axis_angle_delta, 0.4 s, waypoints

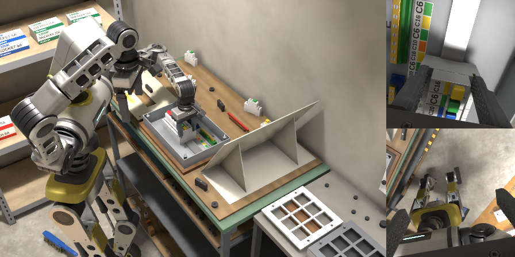R 298 -167 533, 0 0 -100, 0 -100 0, 110. L 346 257 80, 0 1 -100, -71 -70 0, 55. Base. Camera 664 -1083 1281, -16 74 -66, 98 19 -3

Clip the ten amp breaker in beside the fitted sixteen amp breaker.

right position: 0.0 0.0 0.0
left position: -0.4 1.9 4.2; rotation: -0.02 -0.02 -1.00 2.3
base: 0.0 0.0 0.0
